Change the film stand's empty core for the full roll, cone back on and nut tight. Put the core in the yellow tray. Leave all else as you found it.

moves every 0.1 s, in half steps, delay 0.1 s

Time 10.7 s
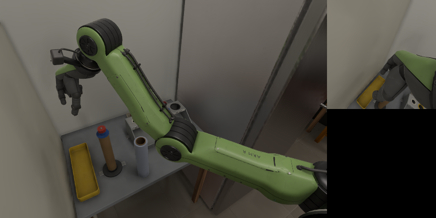C540 R437580347478595476429502571030t515515624i516578625m506544575r490540566e509590326

R513584567495524506500
R519582565495524506500
R521582564496524504500
R521582564497524505500
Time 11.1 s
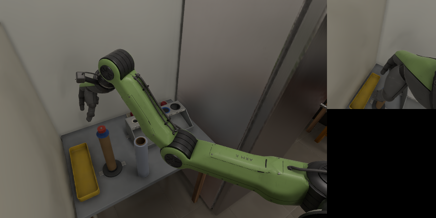C540 R440598361469592477443502582030t515515624i516578625m506544575r490540566e514608333

R521582564499522506500
R520574557500520504500
R518562549500518504500
R513546536501512503500
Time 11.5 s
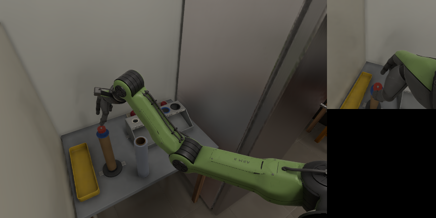C540 R444614374462591482457500590030t515515624i516578625m506544575r490540566e521621338

R508530524500508500500
R504514513500504500500
R503504504
hold
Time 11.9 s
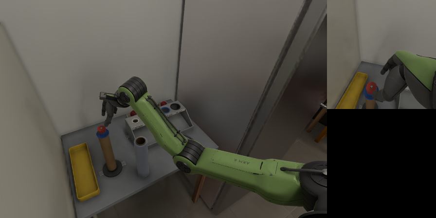C540 R445618377461591483460500592030t515515624i516578625m506544575r490540566e523624339

hold
R495512497t500504500i500496500
R488526494500498500500t500512499i500489499m500500499r500500499
R485538490500496500500t500503500i500498500
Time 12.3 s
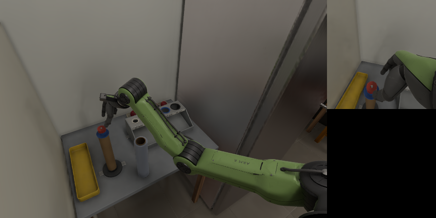C540 R444621377461591483459500591025t515519624i516574625m506544574r490540566e524625338

R483542489500496500500t501513498i501488498m500500499
R485536490500496500500t500497501i500503501m500500501
R488528494i499503501m500500501
R493516496i499507501
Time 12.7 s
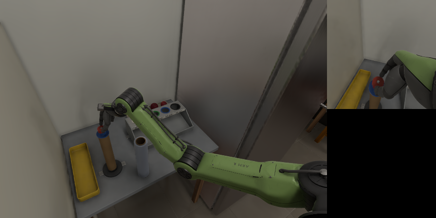C540 R441629375462591482457500590020t515522624i516572625m506544574r490540566e524629336

hold
Ri500501500
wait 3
Rt500506500i500494500
hold
